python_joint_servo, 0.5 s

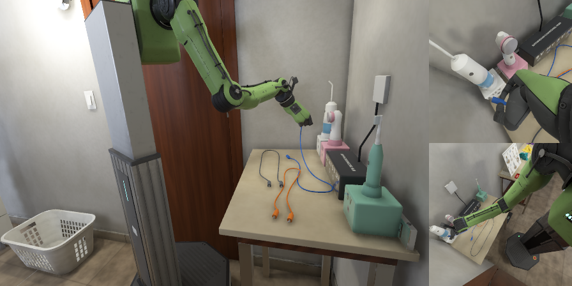R joints 8 20 89 -67 131, 568 -353 161, 76 22 -62, -19 -83 -53, 2, tips 18 34 106, 18 57 108, 7 44 66, -10 42 58. Torso joints 907. Base. Camera -378 -828 373, 61 74 -27, 75 -65 -9
arm.servo_j([0.148, 0.357, 1.545, -1.170, 2.281])
arm.gripper.move(0.002)
arm.move_thumb(0.018, 0.034, 0.106)
arm.move_index(0.018, 0.057, 0.108)
arm.move_middle(0.007, 0.044, 0.066)
arm.move_ring(-0.010, 0.042, 0.058)
torso.move(0.907)
base.move(0.000, 0.000, 0.000)

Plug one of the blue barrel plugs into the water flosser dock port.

arm.servo_j([0.150, 0.357, 1.547, -1.173, 2.280])
arm.gripper.move(0.000)
arm.move_thumb(0.018, 0.034, 0.105)
arm.move_index(0.019, 0.054, 0.107)
arm.move_middle(0.007, 0.044, 0.067)
torso.move(0.851)
